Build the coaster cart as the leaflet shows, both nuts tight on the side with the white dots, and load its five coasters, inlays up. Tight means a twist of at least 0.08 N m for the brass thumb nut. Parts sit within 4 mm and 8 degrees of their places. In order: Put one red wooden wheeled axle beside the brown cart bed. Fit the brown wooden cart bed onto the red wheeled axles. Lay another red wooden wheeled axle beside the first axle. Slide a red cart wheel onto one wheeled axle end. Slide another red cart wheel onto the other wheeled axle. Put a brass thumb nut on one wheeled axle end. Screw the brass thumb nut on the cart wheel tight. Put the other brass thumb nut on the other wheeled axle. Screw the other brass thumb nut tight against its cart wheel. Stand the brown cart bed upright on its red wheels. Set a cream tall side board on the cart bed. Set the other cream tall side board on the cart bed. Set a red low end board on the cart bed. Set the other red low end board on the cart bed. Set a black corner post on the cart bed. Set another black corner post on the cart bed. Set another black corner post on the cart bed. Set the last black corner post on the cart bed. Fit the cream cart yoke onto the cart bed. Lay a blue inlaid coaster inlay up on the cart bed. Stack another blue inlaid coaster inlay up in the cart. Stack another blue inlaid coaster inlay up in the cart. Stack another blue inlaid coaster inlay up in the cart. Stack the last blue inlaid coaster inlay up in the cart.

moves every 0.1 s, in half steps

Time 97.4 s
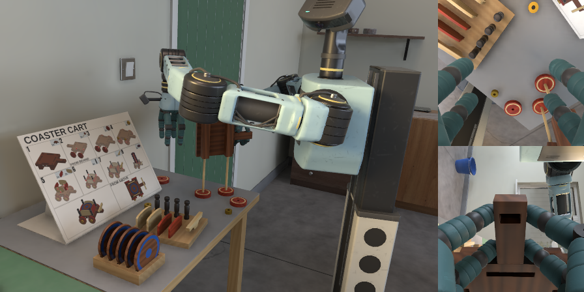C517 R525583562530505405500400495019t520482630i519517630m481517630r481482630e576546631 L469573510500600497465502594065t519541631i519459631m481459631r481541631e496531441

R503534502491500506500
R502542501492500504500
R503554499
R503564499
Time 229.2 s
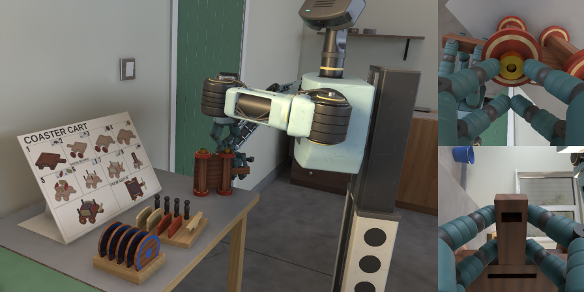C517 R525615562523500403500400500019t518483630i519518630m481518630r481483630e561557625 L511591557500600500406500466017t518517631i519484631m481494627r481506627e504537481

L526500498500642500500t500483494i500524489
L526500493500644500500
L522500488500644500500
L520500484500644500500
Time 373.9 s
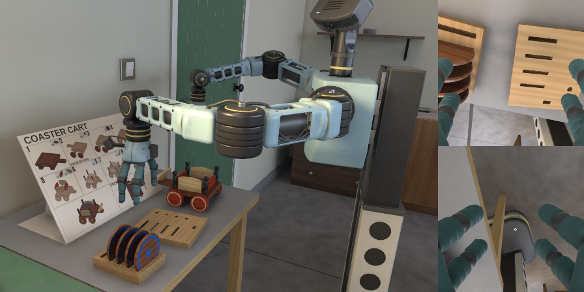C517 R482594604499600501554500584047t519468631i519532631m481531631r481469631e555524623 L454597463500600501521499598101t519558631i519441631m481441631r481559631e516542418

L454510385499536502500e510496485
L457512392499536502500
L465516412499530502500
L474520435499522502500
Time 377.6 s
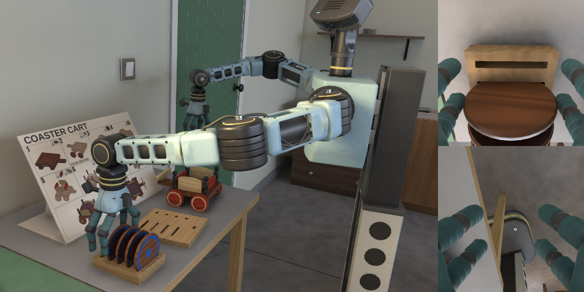C517 R482594604499600501554500584047t519468631i519532631m481531631r481469631e555524623 L446619443500600500543500590087t519552631i519449631m481447631r481552631e517548417

hold
Lr500498500
L503498502m500503501
Lr500497500
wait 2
L502482501
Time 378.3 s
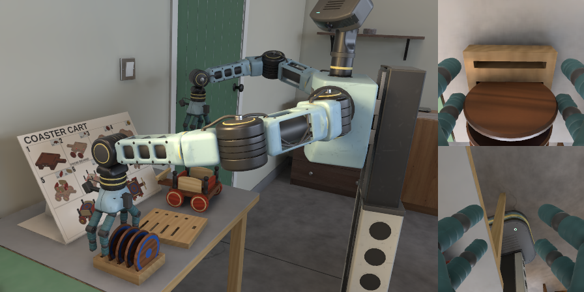C517 R482594604499600501554500584047t519468631i519532631m481531631r481469631e555524623 L446619443500600500543500590087t519552631i519448631m481448631r481552631e517548417

L502470501
L499468502
L498478503m500504501
L494488506501500503500
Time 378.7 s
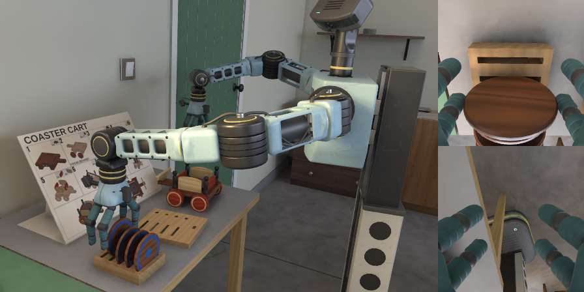C517 R482594604499600501554500584047t519468631i519532631m481531631r481469631e555524623 L446615443500600500543500590087t519552631i519448631m481448631r481552631e517547417

L490494508503500507500
L484498509506500513500
L478502512508500517500r500496501
L477506513510500521500
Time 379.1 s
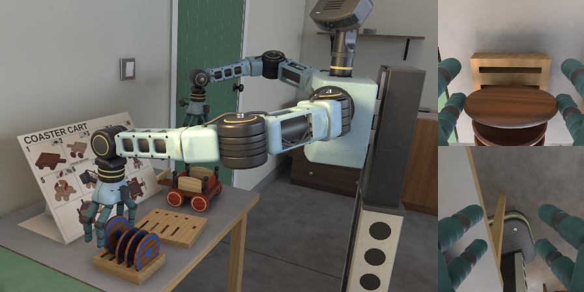C517 R482594604499600501554500584047t519468631i519532631m481531631r481469631e555524623 L442614445494600503543500590087t519552631i519448631m481448631r481552631e517547416

L476512515512500525500
L477518513513500528500
L482524509513500528500
L487526508514500529500
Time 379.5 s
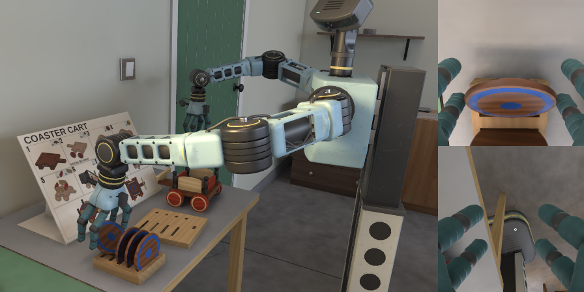C517 R482594604499600501554500584047t519468631i519532631m481531631r481469631e555524623 L438617447479597510543500590087t519552631i519448631m481448631r481552631e519549414

L495528504514500529500
L499520502512500525500
L503508499509500518500
L503480499
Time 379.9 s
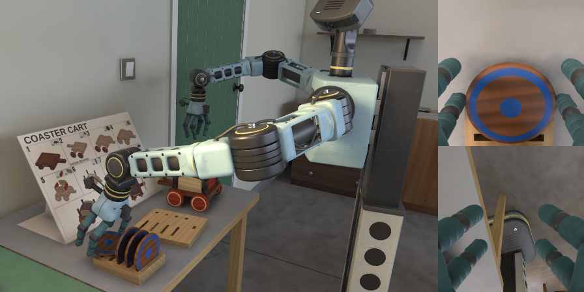C517 R482594604499600501554500584047t519468631i519532631m481531631r481469631e555524623 L436621448465592517543500590087t519552631i519448631m481448631r481552631e524550410

L502456501500500500500r500496500
L499442502493500486500
L497440505486500471500m500504500
L497444505481500463500r500496501
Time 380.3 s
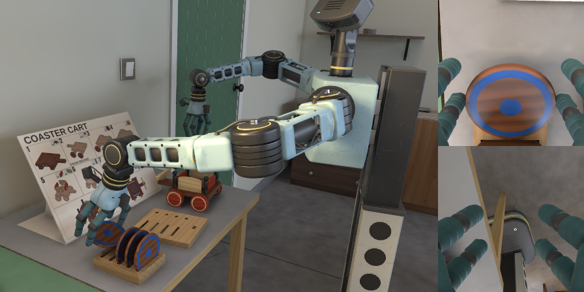C517 R482594604499600501554500584047t519468631i519532631m481531631r481469631e555524623 L436613448470594514543500590087t519552631i519448631m481448631r481552631e522548411

L498446511482500462500
L513450531487494472500m500505501r500495501e456480548
L531454554492486483500e478480526
L549460581496474492500e491480511
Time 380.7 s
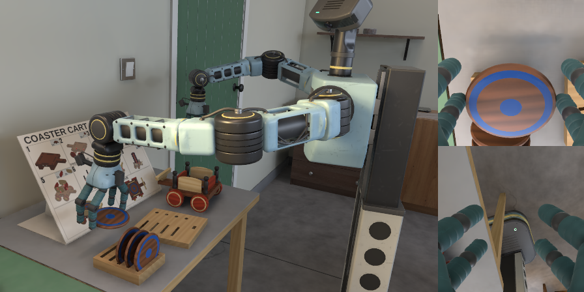C517 R481594604499600501554499584047t519468631i519532631m481531631r481469631e555524623 L437605452487599506540500592087t519552631i519448631m481448631r481552631e515545418

L562468601497466493500
L568474615497462493500
L570478619497460493500
L570482619499460494500
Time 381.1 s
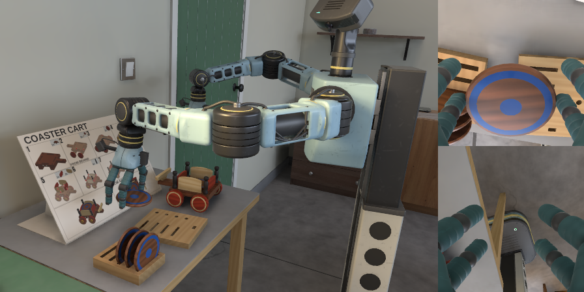C517 R482594604499600501554500584047t519468631i519532631m481531631r481469631e555524623 L448600470489599502520500598087t519552631i519448631m481448631r481552631e514543421

L570482619500460493500
L570484619500462493500
L570486619502462494500
L570488619502462494500e467494564
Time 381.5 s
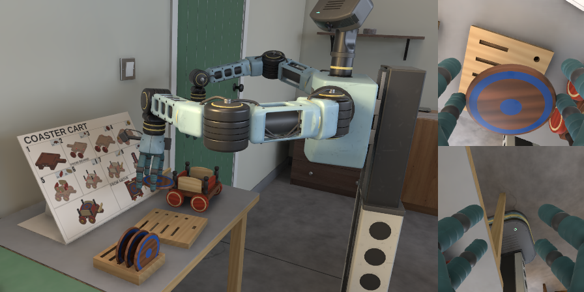C517 R482594604499600501554500584047t519468631i519532631m481531631r481469631e555524623 L459598490492600499496500600087t519552631i519448631m481448631r481552631e509542429

L570490619502462494500
L570492619503462492500
L570492619503462492500
L568496615503460492500
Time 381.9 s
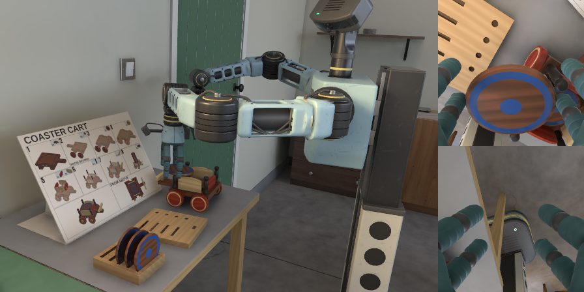C517 R482594604499600501554500584047t519468631i519532631m481531631r481469631e555524623 L471596511497600499473500596087t519552631i519448631m481448631r481552631e503542441

L565500608503462495500
L556508590502468497500
L544514568502476497500
L525512538r500494500
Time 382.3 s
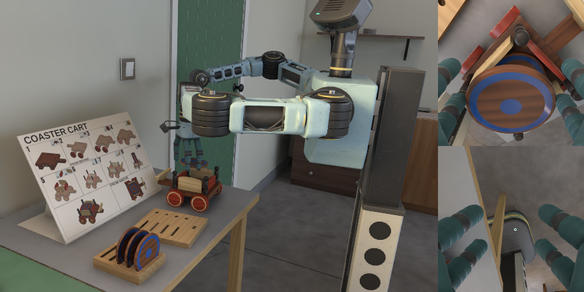C517 R482594605499600501554500584047t519468631i519532631m481531631r481469631e555524623 L481597528499600499454501589087t519552631i519448631m481448631r481552631e501543454

L513506516
hold
Lm500505500r500495501
hold
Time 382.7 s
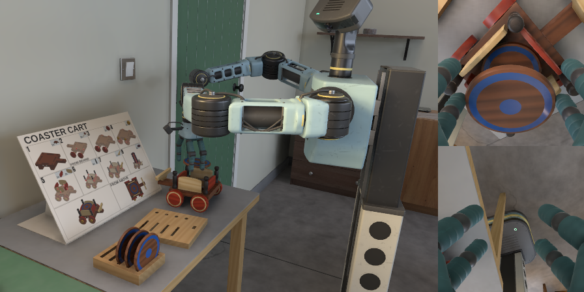C517 R482594604499600501554500584047t519468631i519532631m481531631r481469631e555524623 L482598530500600500452500588087t519552631i519448631m481448631r481551631e501543456

hold
hold
L499500497m500505501
hold
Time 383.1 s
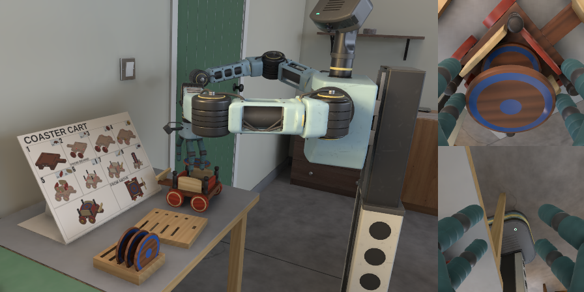C517 R482594605499600501554500584047t519468631i519532631m481531631r481469631e555524623 L482598530500600500452500588087t519552631i519448631m481448631r481552631e501543456

hold
hold
L503508499m500506501
L504520501
L504530501
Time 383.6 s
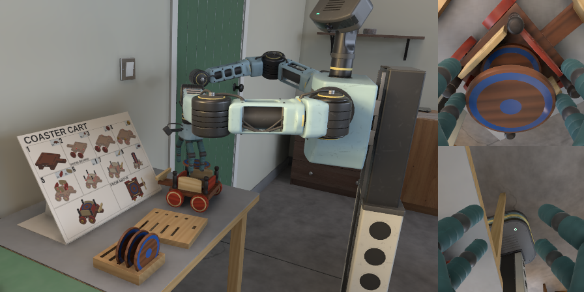C517 R482594604499600501554500584047t519468631i519532631m481531631r481469631e555524623 L482600530500600500452500588087t519552631i519448631m481448631r481552631e501544456

L503532502500502500500r500494501
L502536501
L503538499
L502542497
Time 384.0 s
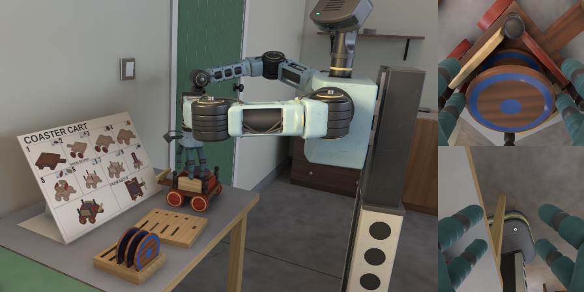C517 R482594605499600501554500584047t519468631i519532631m481531631r481469631e555524623 L482605531500600500453501588087t519552631i519448631m481448631r481552631e501547457

L502542497
L503538499
L503530499
L503518499
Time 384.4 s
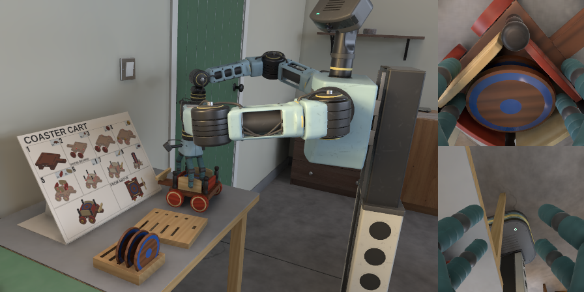C517 R482594604499600501554500584047t519468631i519532631m481531631r481469631e555524623 L482613531500600499453501588087t519552631i519448631m481448631r481552631e501550457

L501508498
hold
hold
hold
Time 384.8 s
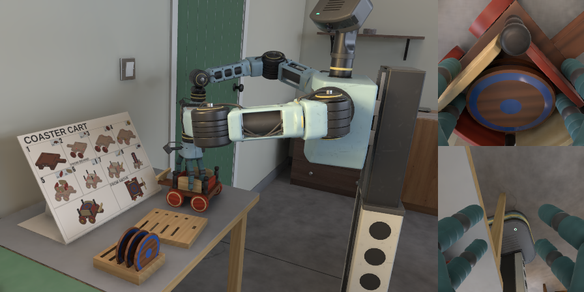C517 R482594604499600501554500584047t519468631i519532631m481531631r481469631e555524623 L482614531500600500453500588087t519552631i519448631m481448631r481552631e501550457

Lt500503500i500496500m500502501r500498501
Lm500501501r500499501
Li500497500m500501501r500499501
Lm500501500r500499500
Lm500501500r500500501
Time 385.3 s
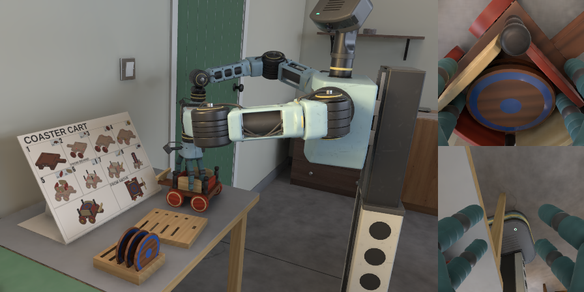C517 R482594605499600501554500584047t519468631i519532631m481531631r481469631e555524623 L482614531500600500453500588093t519555631i519445631m481447632r481553632e501550457

Lm500499500r500501500
hold
hold
Lm500499499r500501499
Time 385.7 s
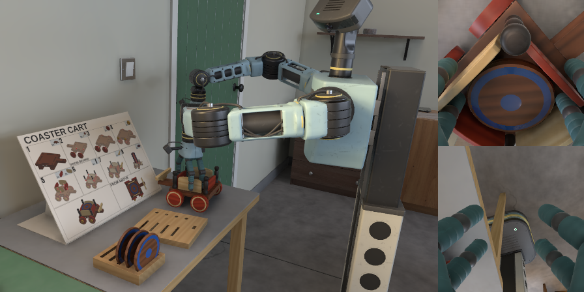C517 R482594604499600501554500584047t519468631i519532631m481531631r481469631e555524623 L482614531500600500453500588093t519555631i519445631m481446632r481553632e501550457

L506498499m500499499r500502499
L507492500
L507468500m500499500
L504444501
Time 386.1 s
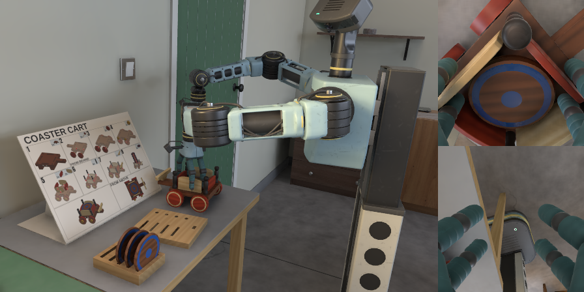C517 R482594604499600501554500584047t519468631i519532631m481531631r481469631e555524623 L483613531500600500453500588093t519555631i519445631m481446631r481555631e501550457

L503426499
L499422494
L491432470500506500500
L481450439500514500500
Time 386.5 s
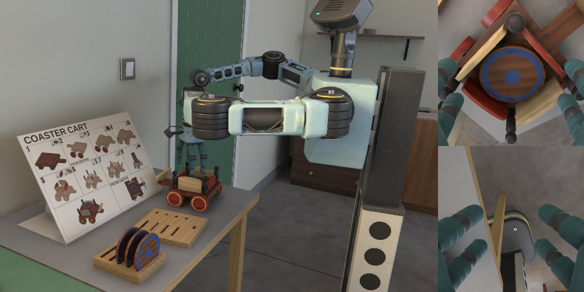C517 R482594605499600501554500584047t519468631i519532631m481531631r481469631e555524623 L483600530500600500454500589093t519555631i519445631m481445631r481555631e501544455

L469468405500526500500
L462480384500534500500t500501500i500499500m500499500r500501500
L457488373500538500500e527488402
L457494370498538499500t500502500i500498500m500498500
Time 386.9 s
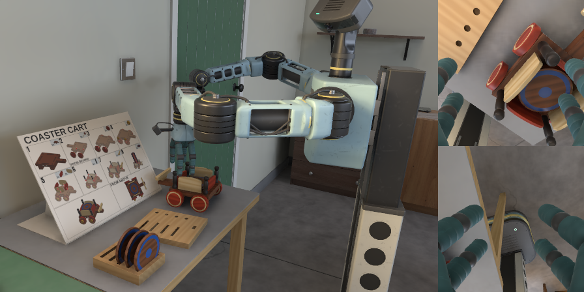C517 R482594604499600501554500584047t519468631i519532631m481531631r481469631e555524623 L476596512499600501470499595094t519555631i519445631m481445631r481556631e504542440

L458496369498538499500m500499500r500501500
L458500369498538499500m500499500r500501500
L456500367500538500500i500499500m500499500r500501500
L455502369499538502500t500501500i500499500m500498500r500502500
